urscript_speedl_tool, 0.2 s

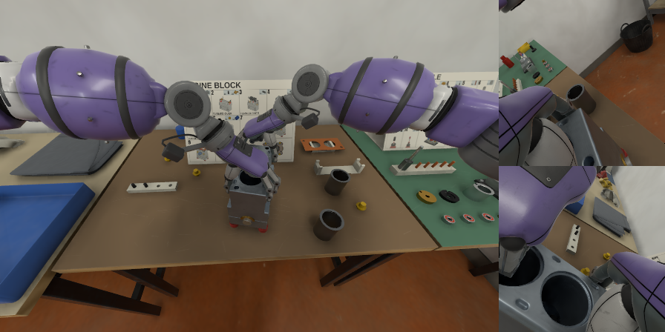R 22 316 356, 0 100 0, -99 0 17, 82, tips 15 -2 125, 23 95 126, 6 94 125, -10 43 56. L 0 317 234, 0 100 -1, -99 1 15, 79, tips 15 0 125, 24 -92 126, 7 -94 125, -10 -43 56. Base. Head 0 45. Camera 1266, 0 71 71, 100 0 0

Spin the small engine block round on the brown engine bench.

speedl(in_tool([0.006, 0.037, 0.000, 0.01, 0.01, -0.61]), a=5) # right
rq_move(77) # right
set_thumb([0.000, 0.000, 0.000]) # right
set_index([0.000, 0.000, 0.000]) # right
set_middle([0.000, 0.000, 0.000]) # right
set_ring([0.000, 0.000, 0.000]) # right
speedl(in_tool([0.000, -0.035, 0.000, 0.02, 0.03, -0.57]), a=5) # left
rq_move(86) # left
set_thumb([0.000, 0.000, 0.000]) # left
set_index([0.000, 0.000, 0.000]) # left
set_middle([0.000, 0.000, 0.000]) # left
set_ring([0.000, 0.000, 0.000]) # left
set_base([0.000, 0.000, 0.00])
set_head([0.00, 0.00])
